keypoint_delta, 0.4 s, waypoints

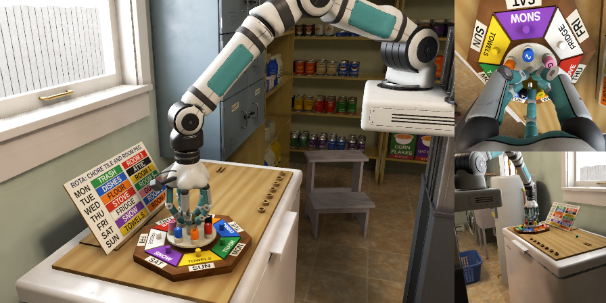R -98 473 887, 0 100 0, 10 0 99, 22, tips 0 -17 146, 16 -4 145, 15 11 146, -10 20 147, -19 -6 147. Base. Camera 568, 0 32 95, 100 1 0

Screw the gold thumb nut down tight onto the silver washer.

R503502500496499517501499485t501506497i491508494m479495491r505475487l519508489 B500500500
